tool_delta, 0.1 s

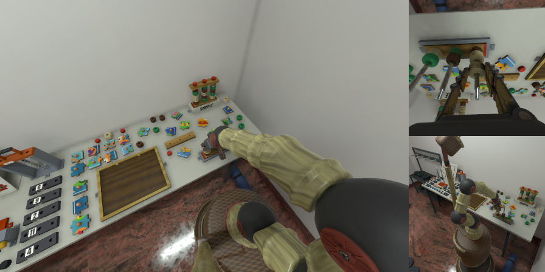R 23 691 399, -19 91 37, -89 1 -46, 42. Base. Head -9 56. Camera 825, 0 83 56, 100 0 0

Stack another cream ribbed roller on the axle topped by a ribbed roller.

R508500518499500500518 B500500500
